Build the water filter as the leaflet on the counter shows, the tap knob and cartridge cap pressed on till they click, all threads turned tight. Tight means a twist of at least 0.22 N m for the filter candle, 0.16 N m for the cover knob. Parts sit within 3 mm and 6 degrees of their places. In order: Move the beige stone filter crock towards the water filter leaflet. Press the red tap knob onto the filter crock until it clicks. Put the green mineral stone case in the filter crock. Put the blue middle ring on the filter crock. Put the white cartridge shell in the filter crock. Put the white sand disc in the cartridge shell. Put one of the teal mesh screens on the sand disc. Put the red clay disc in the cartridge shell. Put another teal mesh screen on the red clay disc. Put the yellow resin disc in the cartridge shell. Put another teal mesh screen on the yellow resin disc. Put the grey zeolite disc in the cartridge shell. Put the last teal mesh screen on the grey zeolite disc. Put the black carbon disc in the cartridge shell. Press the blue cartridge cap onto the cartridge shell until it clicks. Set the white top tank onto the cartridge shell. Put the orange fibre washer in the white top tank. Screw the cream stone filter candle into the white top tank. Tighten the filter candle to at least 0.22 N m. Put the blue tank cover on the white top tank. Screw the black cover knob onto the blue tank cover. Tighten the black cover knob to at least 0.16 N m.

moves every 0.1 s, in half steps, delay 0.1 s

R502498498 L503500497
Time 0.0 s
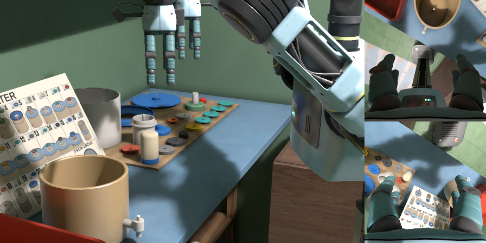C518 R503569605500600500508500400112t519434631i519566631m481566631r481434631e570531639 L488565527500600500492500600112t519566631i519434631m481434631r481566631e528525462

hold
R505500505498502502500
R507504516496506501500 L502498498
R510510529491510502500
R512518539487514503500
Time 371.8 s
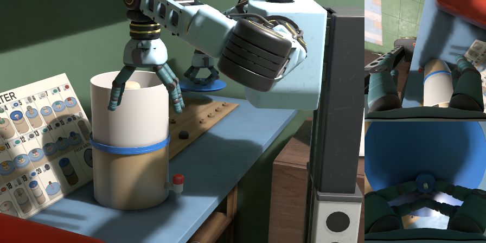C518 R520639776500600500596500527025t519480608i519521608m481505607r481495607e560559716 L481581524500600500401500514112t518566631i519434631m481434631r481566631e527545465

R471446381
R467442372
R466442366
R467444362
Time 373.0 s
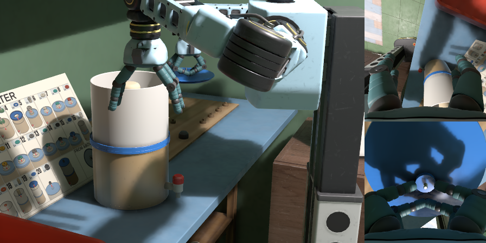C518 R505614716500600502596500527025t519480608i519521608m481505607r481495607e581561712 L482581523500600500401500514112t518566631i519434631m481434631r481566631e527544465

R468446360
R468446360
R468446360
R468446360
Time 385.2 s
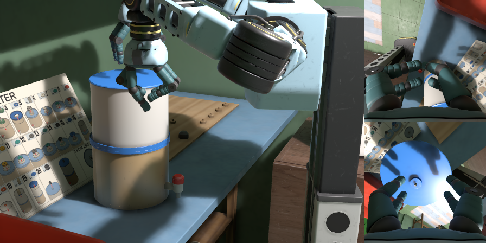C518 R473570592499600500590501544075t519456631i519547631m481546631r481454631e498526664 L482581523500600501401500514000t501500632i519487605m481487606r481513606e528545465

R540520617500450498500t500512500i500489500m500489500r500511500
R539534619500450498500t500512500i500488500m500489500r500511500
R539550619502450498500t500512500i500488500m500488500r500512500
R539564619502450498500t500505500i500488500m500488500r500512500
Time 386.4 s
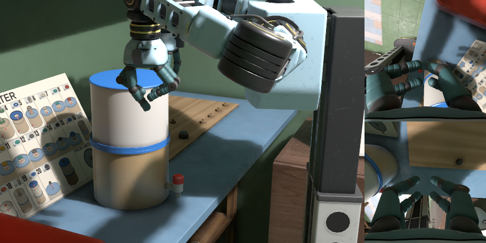C518 R489600646500600499532501595021t519481630i519519630m481518631r481482631e531550710 L482581523500600501401500514000t501500632i519487605m481487606r481513606e528545465

R535596602502458500500m500501500
R535598600502456500500r500499500
R535596600502456500500
R535596602502456500500
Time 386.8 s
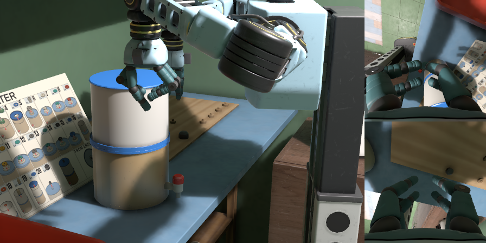C518 R494615662500600499509501600026t519479631i519521631m481521631r481479631e550556715 L482581523500600501401500514000t501500632i519487605m481487606r481513606e528545465

R533594600502458500500
R533588593502460500500
R528574578502468500500
R522554558502476500500
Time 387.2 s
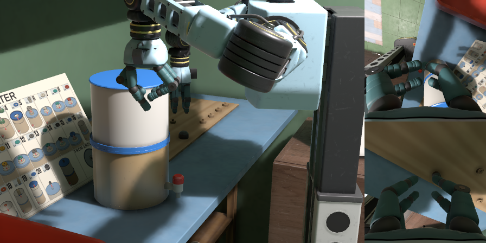C518 R499631678501600499485501599026t519479631i519521631m481521631r481479631e563557716 L482581523500600500401500514000t501500632i519487605m481487606r481513606e527545465

R515534536502484500500
R508518520
hold
R503504505
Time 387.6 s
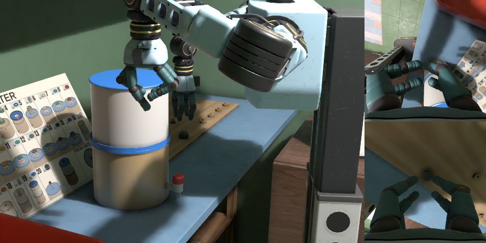C518 R502638686501600500474500597026t519479631i519521631m481521631r481479631e567557715 L482581523500600500401500514000t501500632i519487605m481487606r481513606e527545465

hold
R502500500
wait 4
R501498496
hold
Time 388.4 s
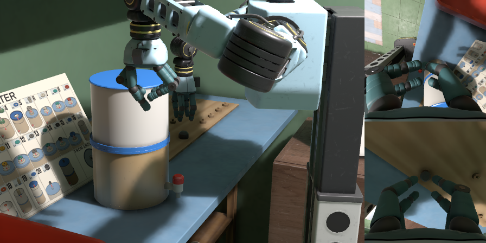C518 R502639687500600500474500596026t519479631i519521631m481521631r481479631e567557715 L482581523500600500401500514000t501500632i519487605m481487606r481513606e527545465

R501498496
hold
hold
hold
R502520500
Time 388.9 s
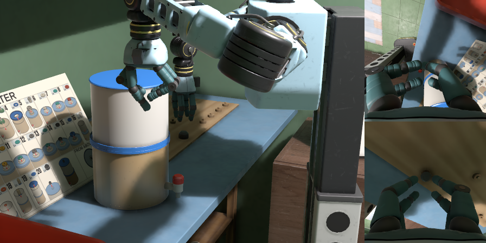C518 R502639686500600500474500596026t519479631i519521631m481521631r481479631e567557715 L482581523500600500401500514000t501500632i519487605m481487606r481513606e527545465

R503542503
R503566503498498502500
R503576503
R504568501
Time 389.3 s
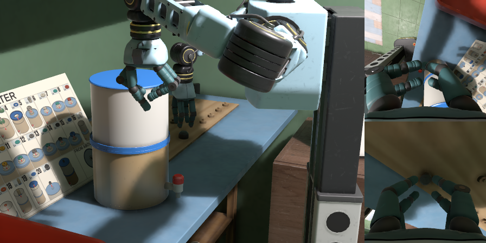C518 R502645687500600500473500596026t519479631i519521631m481521631r481479631e565557715 L482581523500600500401500514000t501500632i519487605m481487606r481513606e527545465

R504554501
R504532499
hold
hold
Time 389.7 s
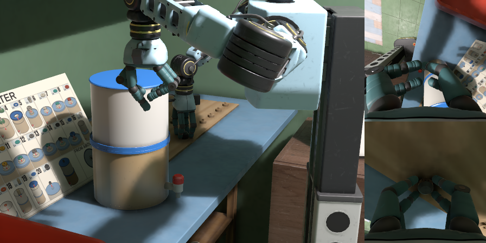C518 R502654687500600499473501596026t519479631i519521631m481521631r481479631e561559716 L482581523500600500401500514000t501500632i519487605m481487606r481513606e527545465

Rt500504500i500495500m500495500r500506500
hold
Rt500504500i500495500m500495500
Rt500504501i500494500m500495500r500506500
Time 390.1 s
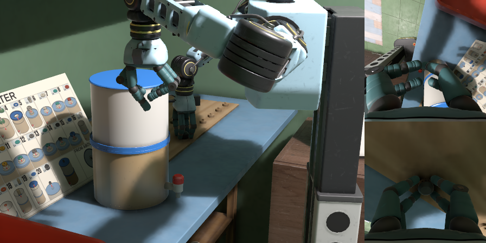C518 R502654687500600499473501596019t519483631i519517631m481517631r481483631e561559716 L482581523500600500401500514000t501500632i519487605m481487606r481513606e527545465

Rt500504501i500495500m500495500r500506500
Rt500505500i500495500m500495500r500506500
Rt500506500i500499500m500495500r500506500
Rt500506500m500494500r500500499
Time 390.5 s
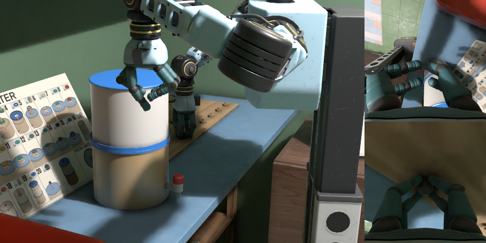C518 R502654687500600499473501596010t519487632i519513632m481513631r481488632e561559716 L482581523500600500401500514000t501500632i519487605m481487606r481513606e527545465

Rt500502499i500497499m500497499r500503499
Rt500505497i500488496m500491496r500510496
Rt500509495i500481492m500485492r500518492
Rt500512494i500480490m500481490r500520490
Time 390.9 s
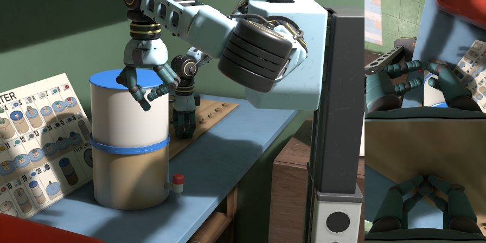C518 R502654687500600499473501596006t519489631i519512631m481511631r481490631e561559716 L482581523500600500401500514000t501500632i519487605m481487606r481513606e527545465

Ri500483492m500484492r500518491
Rt499509496r500517492
Rt499508497
hold
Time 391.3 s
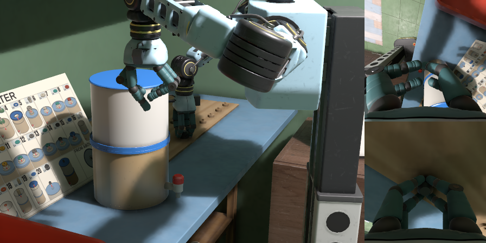C518 R502654687500600499473501596001t520492630i519509630m481508630r481491631e561559716 L482581523500600500401500514000t501500632i519487605m481487606r481513606e527545465

hold
R500474498
R499448494500496500500
R493426476500484500500
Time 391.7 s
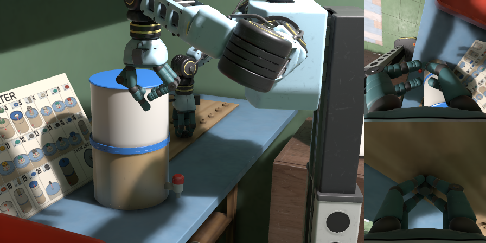C518 R502653687500600499473501596002t520492630i519509630m481508630r481491631e561559716 L482581523500600500401500514000t501500632i519487605m481487606r481513606e527545465

R487418456500470500500
R480418440500460500500
R478422432500454500500
R477424429500452500500t499508496m500487494r500517491
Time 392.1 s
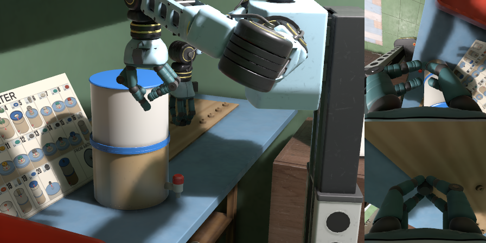C518 R500640680500600499458500591002t520492630i519509630m481508630r481491631e562557716 L482581523500600500401500514000t501500632i519487605m481487606r481513606e527545465

R477426427500450500500
R477426427500450500500
R479426428500450498500
R477426427500450500500
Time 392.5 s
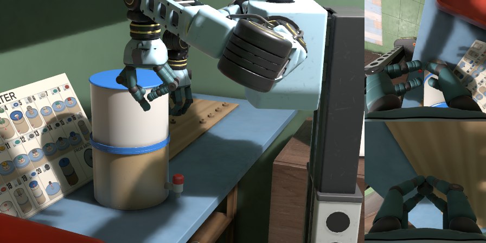C518 R496628669499600500435500576002t520492630i519509630m481508630r481491630e556558716 L482581523500600500401500514000t501500632i519487605m481487606r481513606e527545465

R477426427500450500500
R477426427500450500500
R477426427500450500500e418486484
R479428430500450500500e416482479
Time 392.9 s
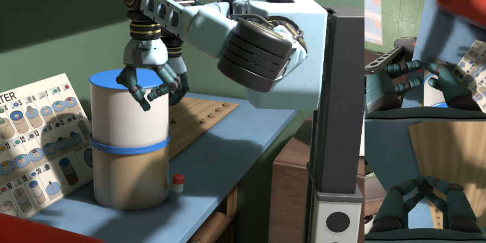C518 R492616657500600500417500555002t520492630i519509630m481508630r481491630e544558714 L482581523500600500401500514000t501500632i519487605m481487606r481513606e527545465

R479428430500450500500e418476472
R479428430500450500500
R479426428498450500500
R479426428498450500500
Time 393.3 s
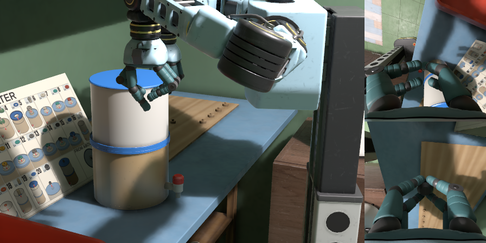C518 R488605646499600500405499530002t520492630i519509630m481508630r481491630e531554710 L482581523500600500401500514000t501500632i519487605m481487606r481513606e527545465

R479426430498450500500
R477426429500450500500
R477426429500450500500
R479428428500452500500
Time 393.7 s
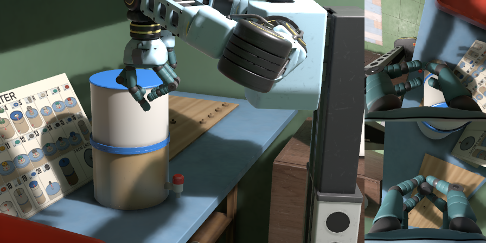C518 R484593634500600500400500503002t520492630i519509630m481508630r481491630e519550703 L482581523500600500401500514000t501500632i519487605m481487606r481513606e528545465

R479428428500452500500
R479430428500452500500e443462434
R479432430500450500500e451456434
R479440430498450502500e461448434
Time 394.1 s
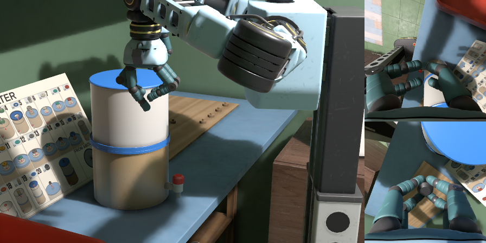C518 R480581623500600501403500476002t520492630i519509630m481508630r481491630e508545693 L482581523500600500401500514000t501500632i519487605m481487606r481513606e528545465

R479448430498450502500e467452435
R479458430498450502500t498508496i501484492m501487494r501517491
R478466432500450502500i501484492m501487494r501517491
R478470432500450502500i501484492m501487494r501517491
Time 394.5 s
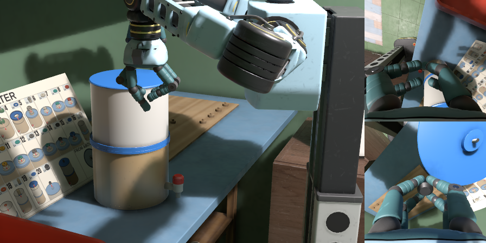C518 R477573611500600500414500450002t519492630i519509630m481509630r481492630e502537682 L482581523500600500401500514000t501500632i519487605m481487606r481513606e528545465

R478472432500450502500i501484492m501486493r501517491
R479474430498452502500i501484492m501486493r501517491
R481474430498452500500t499508497i501484492m501486494r501517492
R481474430500452502500i501484492m501486494r501517492
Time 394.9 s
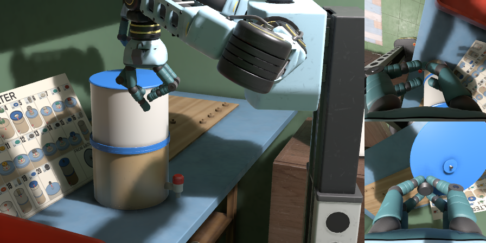C518 R473569600500600500431500428002t519492630i519509630m481509630r481492630e497535671 L482581523500600500401500514000t501500632i519487605m481487606r481513606e527545465

R480474432500452502500i501484492m501486494r501517491
R482478441500456502500i501484492m501486493r501517491
R486482452498462502500i501484492m501487493r501517491
R491486465498474502500i501484492m501487493r501517491
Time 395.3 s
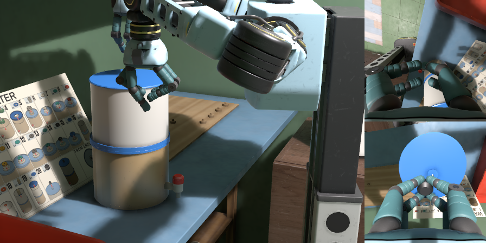C518 R469565589500600500451501413002t519492630i519509630m481509630r481491630e494533658 L482581523500600500401500514000t501500632i519487605m481487606r481513606e527545465

R495490478498484502500i501484492m502487494r501517491
R498494489500492502500i502484492m502487494r501517491
Ri502484492m502487494r502517491
Ri502484492m502487494r502517491
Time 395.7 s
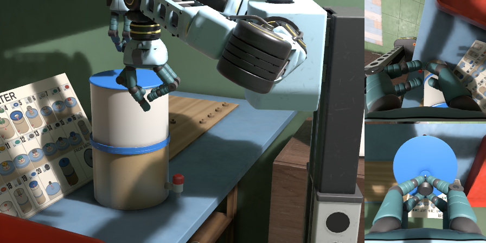C518 R468563585500600500460500408002t519492630i519509630m481509630r481492630e494532653 L482581523500600500401500514000t501500632i519487605m481487606r481513606e527545465

Ri502484492m502487494r502517491
Ri502484492m502487494r502517491
Ri502484492m502487494r502517491
Ri502484492m502487494r502517491
Ri502484492m502487494r502517491
Ri502484492m502487494r502517491
Ri502484492m502487494r502517491
R503498505i502484492m502487494r502517491
Ri502484492m502487494r502517491
Ri502484492m502487494r502517491
R503500505i502484492m502487494r502517491
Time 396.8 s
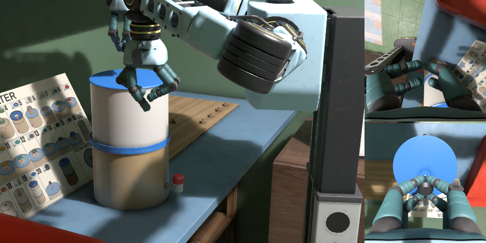C518 R468563585500600500460500408002t519492630i519509630m481509630r481492630e494532653 L482581523500600500401500514000t501500632i519487605m481487606r481513606e528545465

Ri502484492m502487494r502517491
R503500503t498508496i502484492m502487494r502517491
Ri502484492m502487494r502517491
R504510501i502484492m502487494r502517491
R506530501500498498500i502484492m502487494r502517491
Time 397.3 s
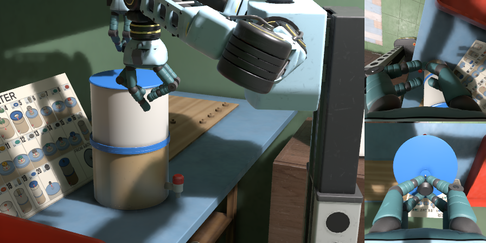C518 R468563585500600500460500408002t519492630i519509630m481509630r481492630e494532653 L482581523500600500401500514000t501500632i519487605m481487606r481513606e528545465

R506548501i502484492m502487494r502517491
R505558503i502484492m502487494r502517491
R503552503500500500500i502484492m502487494r502517491
R503540503i502484492m502487494r502517491
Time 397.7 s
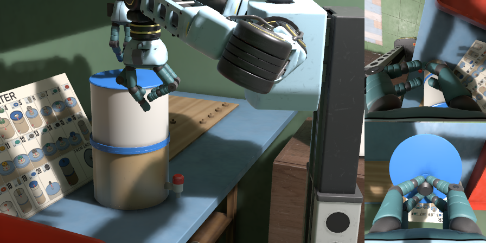C518 R468571585501600500461500408002t519492630i519509630m481509630r481492630e493535654 L482581523500600501401500514000t501500632i519487605m481487606r481513606e527545465

R503528503i502484492m502487494r502517491e497508503
R504522501i502484492m502487494r502517491e499504504
R502516502i502484492m502487494r502517491
R503510503i502484492m502487494r502517491
